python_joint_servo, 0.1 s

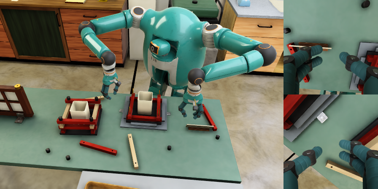R joints 81 54 -73 104 86 -85 79, 441 -150 112, 0 -1 -100, 98 -20 0, 30, tips 0 -24 146, 12 23 147, -12 23 146. L joints 88 81 -85 116 -83 78 -11, 391 296 148, -4 3 -100, 45 -89 -4, 30, tips 0 24 146, 12 -22 146, -12 -23 147. Torso joints 486. Base. Camera 1187 490 945, -65 -39 -65, -52 85 1
right.servo_j([1.414, 0.938, -1.270, 1.820, 1.497, -1.483, 1.375])
right.gripper.move(0.030)
right.move_thumb(0.000, -0.024, 0.146)
right.move_index(0.012, 0.023, 0.147)
right.move_middle(-0.012, 0.023, 0.146)
left.servo_j([1.543, 1.415, -1.485, 2.026, -1.456, 1.364, -0.188])
left.gripper.move(0.030)
left.move_thumb(0.000, 0.024, 0.146)
left.move_index(0.012, -0.022, 0.146)
left.move_middle(-0.012, -0.023, 0.147)
torso.move(0.486)
base.move(0.000, 0.000, 0.000)

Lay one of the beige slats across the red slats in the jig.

right.servo_j([1.391, 1.008, -1.277, 1.858, 1.496, -1.457, 1.177])
right.move_middle(-0.012, 0.022, 0.146)
left.servo_j([1.545, 1.416, -1.484, 2.027, -1.457, 1.366, -0.186])
left.gripper.move(0.029)
